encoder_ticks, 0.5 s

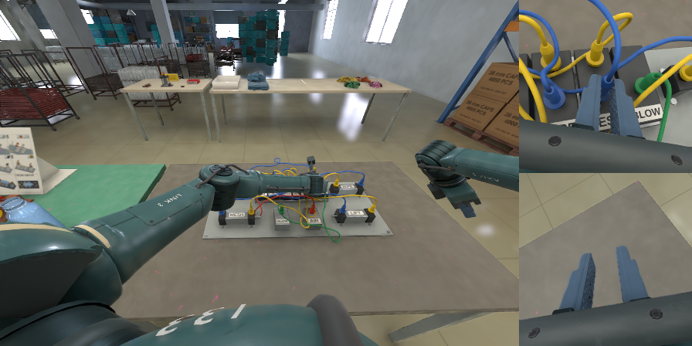R joints 97 30 -121 60 -110 91 120, 594 -414 204, 2 -71 -70, -100 -3 0, 24. L joints 71 -1 -99 47 28 -48 -100, 698 4 89, 78 1 -63, 1 -100 -1, 11. Torso joints 427. Base. Head 19 39. Camera 107 28 586, 73 25 -63, 33 -94 0
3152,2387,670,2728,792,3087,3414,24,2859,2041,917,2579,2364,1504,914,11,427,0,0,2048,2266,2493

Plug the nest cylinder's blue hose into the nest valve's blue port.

3147,2378,671,2709,794,3084,3404,24,2834,2006,922,2489,2409,1549,862,0,426,0,0,2048,2266,2493
